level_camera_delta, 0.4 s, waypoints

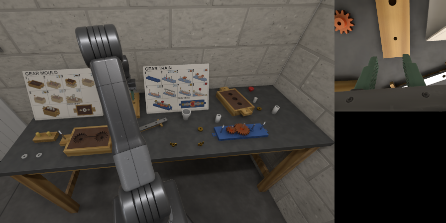R -231 571 721, 1 100 0, 99 -1 14, 38. Base. Camera 705, 0 69 73, 100 0 0

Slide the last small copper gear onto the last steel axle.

R410520530500500500500
